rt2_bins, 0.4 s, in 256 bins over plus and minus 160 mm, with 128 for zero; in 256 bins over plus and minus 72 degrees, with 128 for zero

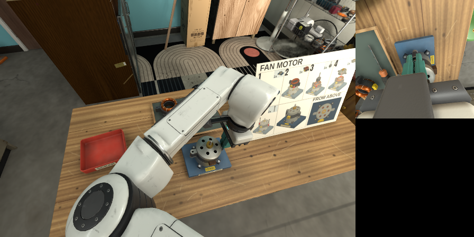R 699 -23 103, 0 0 -100, -100 -3 0, 8. Base. Head -12 56. Camera 512 181 576, 55 -11 -83, -20 -98 0

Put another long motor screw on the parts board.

0 128 128 161 128 128 128 255 128 128 128 128 128
